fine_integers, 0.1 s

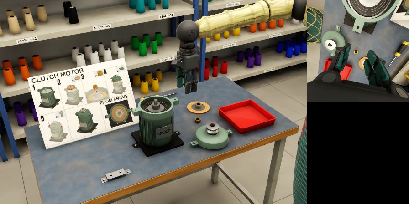R 727 -162 209, 0 0 -100, 94 -34 0, 48. Base. Camera -16 837 882, 59 -63 -52, -74 -67 -3
72737,-16200,20905,-25740,-17996,63,4828,0,0,0

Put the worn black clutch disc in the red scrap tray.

74013,-11015,21874,-25747,-18015,51,4828,-2,0,-4
